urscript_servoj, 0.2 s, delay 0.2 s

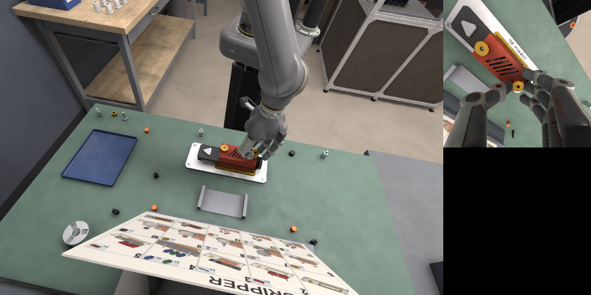R joints 17 38 51 132 -65 41 -87, 402 185 105, 0 0 -100, -89 46 0, 21, tips 0 -21 175, 30 17 177, 0 23 179, -30 17 177. Torso joints 863. Base. Camera 817 231 641, -56 -22 -80, -47 88 9
servoj([0.2994, 0.6588, 0.8852, 2.3023, -1.1407, 0.7147, -1.5240])
rq_move(220)
set_thumb([0.000, -0.021, 0.175])
set_index([0.030, 0.017, 0.177])
set_middle([0.000, 0.023, 0.179])
set_ring([-0.030, 0.017, 0.177])
set_torso([0.863])
set_base([0.000, 0.000, 0.0000])

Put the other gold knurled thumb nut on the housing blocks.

servoj([0.2872, 0.6672, 0.8695, 2.3023, -1.1550, 0.7039, -1.5071])
rq_move(245)
set_thumb([0.000, -0.015, 0.174])
set_middle([0.000, 0.016, 0.177])
set_base([0.000, 0.000, -0.0002])
